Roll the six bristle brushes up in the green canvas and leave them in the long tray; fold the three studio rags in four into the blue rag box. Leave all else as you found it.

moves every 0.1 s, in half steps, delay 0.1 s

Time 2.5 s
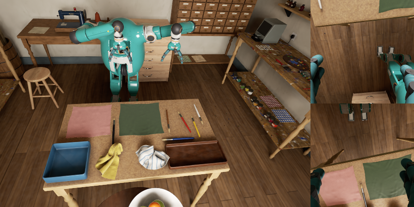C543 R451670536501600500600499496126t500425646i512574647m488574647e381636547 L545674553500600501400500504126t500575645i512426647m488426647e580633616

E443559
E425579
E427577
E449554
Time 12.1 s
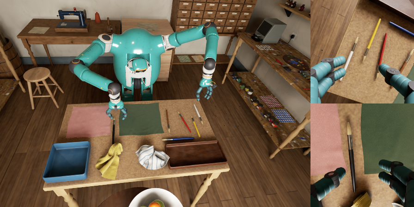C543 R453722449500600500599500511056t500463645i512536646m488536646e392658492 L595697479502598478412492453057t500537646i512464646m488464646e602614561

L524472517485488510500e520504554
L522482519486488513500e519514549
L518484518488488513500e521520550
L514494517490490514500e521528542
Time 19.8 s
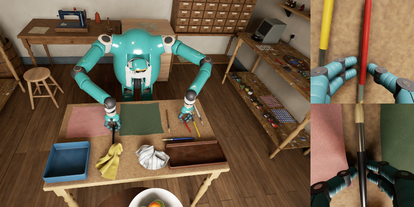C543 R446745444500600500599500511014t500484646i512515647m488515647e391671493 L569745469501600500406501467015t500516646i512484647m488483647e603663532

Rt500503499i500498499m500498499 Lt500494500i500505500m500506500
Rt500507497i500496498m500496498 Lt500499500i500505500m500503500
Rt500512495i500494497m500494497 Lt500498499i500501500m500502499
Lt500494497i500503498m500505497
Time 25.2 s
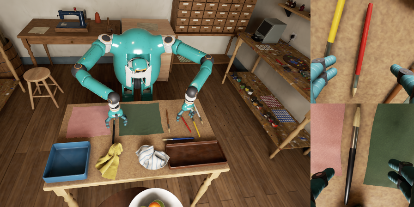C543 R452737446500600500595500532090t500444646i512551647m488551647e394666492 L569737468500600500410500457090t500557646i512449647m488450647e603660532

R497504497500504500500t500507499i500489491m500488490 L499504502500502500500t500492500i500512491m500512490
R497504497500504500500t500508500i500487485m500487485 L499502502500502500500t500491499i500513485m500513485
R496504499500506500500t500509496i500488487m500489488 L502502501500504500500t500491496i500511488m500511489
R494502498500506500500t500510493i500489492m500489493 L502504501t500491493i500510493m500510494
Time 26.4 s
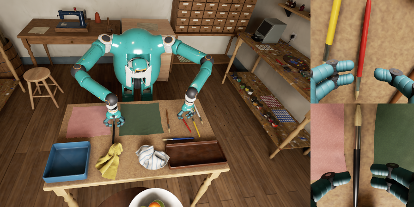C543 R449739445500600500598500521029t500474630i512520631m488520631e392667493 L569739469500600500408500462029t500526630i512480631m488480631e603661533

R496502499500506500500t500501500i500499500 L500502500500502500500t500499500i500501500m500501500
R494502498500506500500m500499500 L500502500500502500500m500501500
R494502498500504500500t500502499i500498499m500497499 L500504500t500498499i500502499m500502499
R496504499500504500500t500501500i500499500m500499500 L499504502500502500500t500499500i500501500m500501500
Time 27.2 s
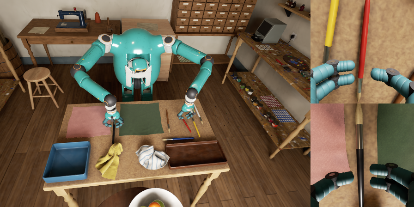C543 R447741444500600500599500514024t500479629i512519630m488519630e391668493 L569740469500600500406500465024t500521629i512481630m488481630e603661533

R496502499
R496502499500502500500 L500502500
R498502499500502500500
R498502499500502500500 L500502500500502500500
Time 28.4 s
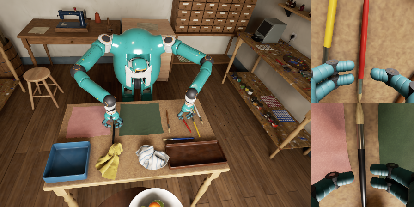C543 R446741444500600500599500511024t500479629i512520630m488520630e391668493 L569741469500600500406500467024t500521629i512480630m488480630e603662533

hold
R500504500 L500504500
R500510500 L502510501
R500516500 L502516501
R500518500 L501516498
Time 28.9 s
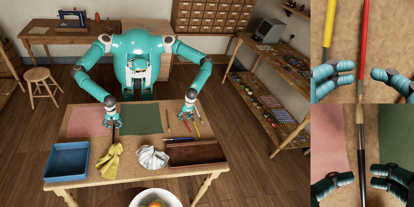C543 R446742444500600500599500511024t500479629i512520630m488520630e391669493 L569742469500600500406500467024t500521629i512480630m488480630e603662533

R500518500 L500518500
R500518500 L500518500
R500518500 L500518500
R500516500 L500516500
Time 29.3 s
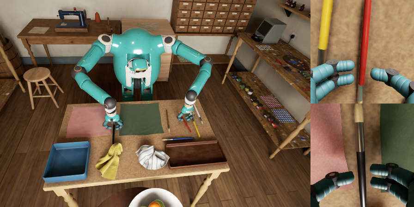C543 R446746444500600500599500511024t500479629i512520630m488520630e392671493 L569746469499600500406499467024t500521629i512480630m488480630e603664532

R500514500 L500514500
R500510500 L500510500
R500506500 L502506501
hold
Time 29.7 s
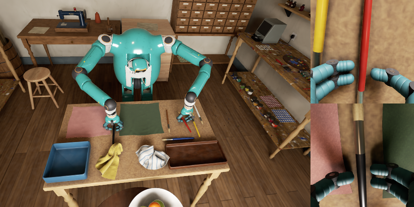C543 R446749444500600500599500511024t500479629i512520630m488520630e393673494 L569749469500600500406500467024t500521629i512480630m488480630e602666532

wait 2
R498502499 L500502500
Rt500504500i500496500m500496500 Lt500496500i500504500m500504500
Rt500505500i500495500m500495500 L498502499t500495500i500505500m500505500
R500502500
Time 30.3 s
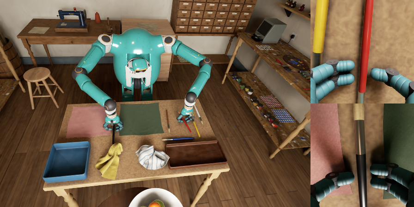C543 R446750444500600500599500512023t500480629i512519630m488519630e393673494 L570749469500600500406500467023t500520629i512481630m488481630e602666532

R500502500t500503500i500495500m500495500 L500502500t500497500i500505500m500504500
Rt500498500i500495500m500495500 Lt500497500i500504500m500504500
Rt500499500i500499500m500499500 Li500504500m500504500
Rt500502499i500498499m500498499 Lt500502500i500502500m500504500
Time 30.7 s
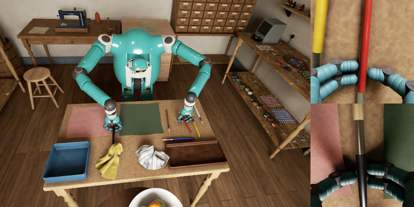C543 R446750444500600500599500512014t500482629i512514631m488514631e393673494 L570749469500600500406500467012t500515629i512487630m488486630e602666532

Rt500504499i500498499m500498499 Lt500500499i500501500m500501500
Lt500498498i500501499m500501499
hold
Rt500503499 Lt500496499i500502500m500501500
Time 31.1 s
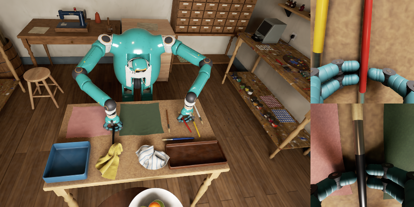C543 R446750444500600500599500511014t500483629i512514630m488514630e393673494 L570749469500600500406500467012t500516629i512488630m488488630e602666532

Li500502500
hold
Li500503499m500502499
hold
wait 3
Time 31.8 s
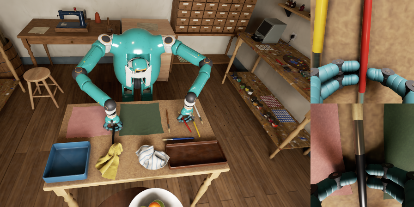C543 R446750444500600500599500511013t500483629i512514630m488514630e392673494 L570749469500600500406500467010t500515629i512488630m488487630e602666532

R500496500 L500496500
R500492500 L500492500
R500486500 L501486498
R500482500 L500482500
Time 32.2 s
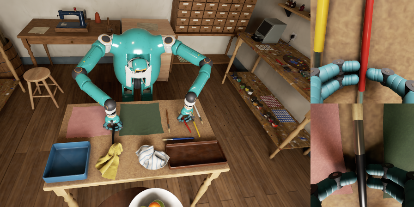C543 R446748444500600500599500511013t500483629i512514630m488514631e392672494 L570748469500600500406500467008t500514629i512489630m488488629e603665532

R500482500 L500482500m500502500
R500484500 L500484500
R500486500 L500486500
R500490500 L500488500t500498499
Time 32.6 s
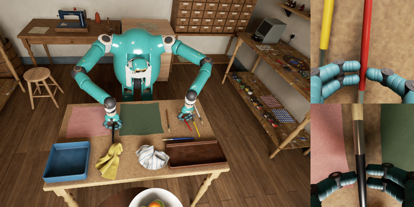C543 R446745444500600500599500511013t500483629i512514630m488514631e391671494 L570745469500600500406500467008t500514629i512489630m488489630e603664533

R500494500 Lm500502499
hold
hold
Li500502500
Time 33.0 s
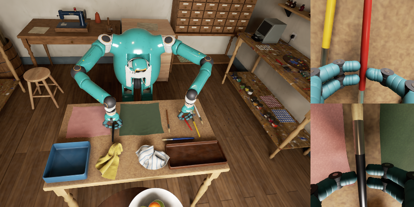C543 R446744444500600500599500511013t500483629i512514630m488514631e391670494 L570743469500600500406500467008t500514629i512489630m488489630e603663533

R502500501
R506498502500494500500 L498498499500496500500
R512496503500486500500 L497496497500492500500t500497499
R517492507500482500500 L497494497500490500500
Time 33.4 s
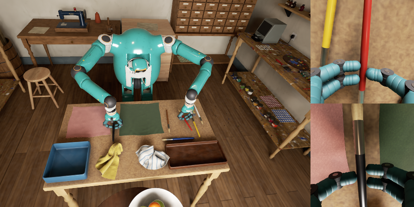C543 R447743445500600500599500516013t500483629i512514630m488514631e392670493 L569743469500600500407500464008t500514629i512489630m488489630e603663533

R521490508500480500500 L496492499500490500500
R521490508500476500500e510488495 L496492499500488500500
R521490508500474500500 L497492497500486500500
R523490509500474500500 L495492496500486500500
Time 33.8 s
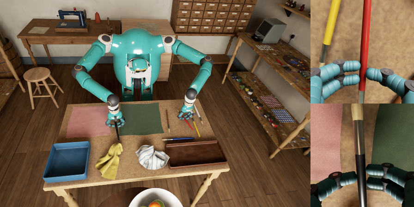C543 R451741446500600500595500531013t500483629i512514630m488514631e393668492 L569741468500600500410500457008t500514629i512489630m488489630e603662532

R526490510500472500500 L495490496500486500500
R527490508500472500500 L494490498500486500500
R527492508500472500500 L494492498500484500500
R527494506500472500500 L497494497502484501500i500503499m500503499
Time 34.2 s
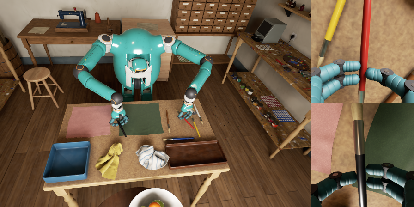C543 R457739448500600500587500550013t500483629i512514630m488514631e396667491 L567739468500600499415500448008t500514629i512489630m488489630e603662532

R527496506500472500500 L497496497502486501500
R528500504500472500500 L494496498500486500500
R530502504500472500500 L494496498500484500500
R534502506500470500500 L495496496500482500500
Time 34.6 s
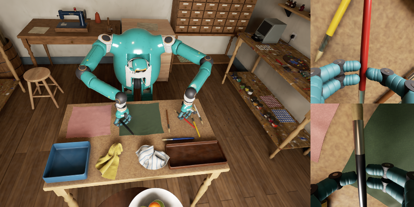C543 R463739449500600500574500567013t500483629i512514630m488514631e400667490 L566738467500600500421500438008t500514629i512489631m488489630e602662531

R536502504500468500500 L495498496500482500500
R540504505500466500500 L494498498500484500500
R540506505500468500500 L494498498500482500500
R540506505498468499500 L494498498500482500500
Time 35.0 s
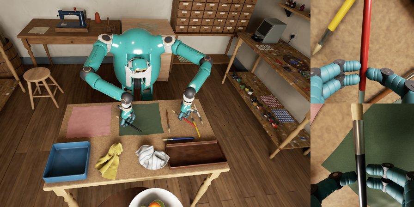C543 R471739450500600500556500583013t500483629i512514630m488514631e407668489 L565738467500600500430500428008t500514629i512489631m488489630e602662530

R540508505498466499500 L495498496500482500500
R540508505500466500500 L495496496500482500500
R541508503500468500500e538498496 L494498498500480500500
R538508505500470500500e536498498 L494498498500480500500
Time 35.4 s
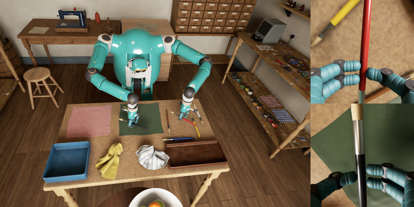C543 R480741451500600500534500594013t500483629i512514630m488514631e415669488 L564737466500600500441500419008t500514629i512489631m488489630e601662530

R534508506500472500500e533502501 L494498498502482501500
R528508504500474500500 L494498498500484500500
R525510501498476499500 L494500498500484500500
R520512502498478499500 L494502498500484500500
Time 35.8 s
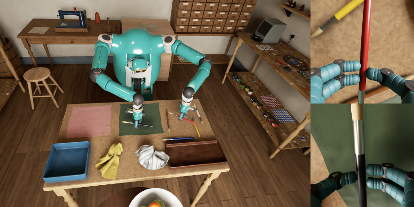C543 R487743451500600500514500599013t500483629i512514630m488514631e422669488 L563737466500600500452500412008t500514629i512489631m488489630e600662529

R516508502500482500500 L494500498500484500500
R510508501500484500500 L494498498500486500500
R508510502500486500500 L494498500500486500500
R506512502500488500500 L494500500500486500500
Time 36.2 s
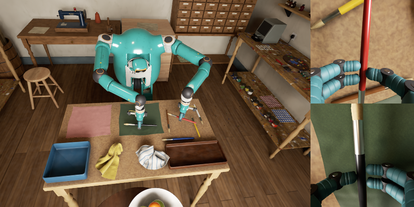C543 R490745452500600500500500600013t500483629i512514630m488514631e426670488 L562737466500600500463500407008t500514629i512489631m488489630e600662528

R504512501500490500500 L492500498500486500500
R504512499500490500500 L494500498500488500500
R504512499500492500500 L494500498500488500500
R502510501500494500500 L494500500500490500500
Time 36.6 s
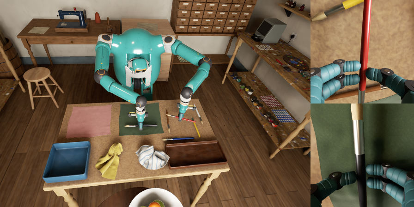C543 R491747452500600500492500600013t500483629i512514630m488514631e427672489 L560737465500600500472500404008t500514629i512489631m488489630e599662528

R502508501500494500500 L496500499500494500500
hold
hold
hold
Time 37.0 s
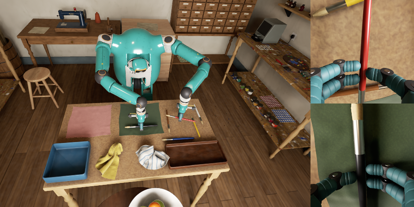C543 R491749452500600500489500599013t500483629i512514630m488514631e428673489 L560737465500600500476500403008t500514629i512489631m488489630e599662527

R500500500t500502499i500499499m500498499
R500502500t500500501i500499500m500499500
Rt500498500i500502500m500502500
Rt500497500i500503500m500503500
Rt500496500i500505500m500505500
Rt500497500i500505500m500505500
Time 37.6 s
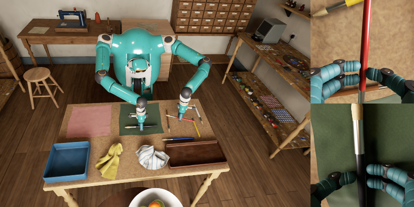C543 R491749452500600500489500599016t500482630i512515631m488515631e428673489 L560737465500600500476500403008t500514629i512489631m488489630e599662527

hold
hold
R500494500 L498500499500498500500
R500486500
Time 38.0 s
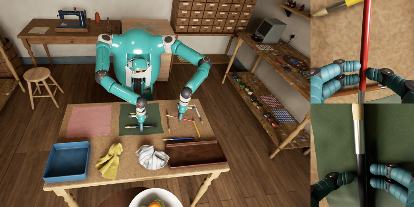C543 R491749452500600500489500599024t500479629i512520631m488519631e428673489 L560737465500600500476500403008t500514629i512489631m488489630e599662527

R500482500 L496500501500498500500
R499480502 L496500501500496500500
R499480502 L496500499500496500500
R498480499 L494498498500496500500
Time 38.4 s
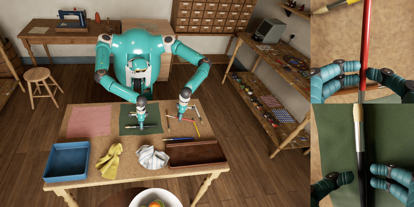C543 R491746452500600500489500599024t500479630i512520631m488520631e428671489 L559737465500600500478500402008t500514629i512489631m488489630e599663527

R494480498 L490498499499494502500
R488480499 L484500498499492502500t500498499i500503498m500503497
R477480500 L478502496502490501500
R465480498 L470500496502488501500
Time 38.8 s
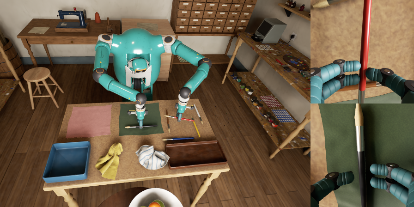C543 R490741452500600500489500599024t500479630i512520631m488520631e425669488 L557737465500600499483499402008t500514630i512489631m488489630e598663526

R457480496 L462500495500484500500
R451482496e451482496 L458500494500484500500e479498479
R447482497 L454500493500484500500
R445482497 L452498493500484500500
